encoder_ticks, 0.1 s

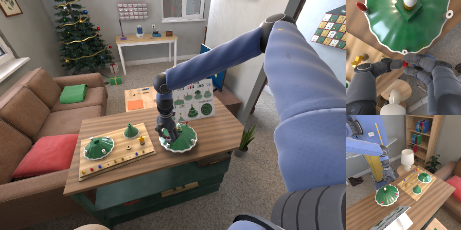R joints 107 40 -123 118 -65 1 -47, 656 -213 133, -1 0 -100, -84 -54 1, 0, tips 0 -13 158, 15 10 160, -15 10 160. Torso joints 760. Camera 135 -39 785, 70 -29 -65, -38 -92 0
3262,2498,650,3390,1308,2064,1508,0,0,-13,158,15,10,160,-15,10,160,760

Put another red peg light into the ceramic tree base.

3247,2499,645,3376,1316,2054,1494,0,0,-10,157,15,8,158,-15,8,158,760
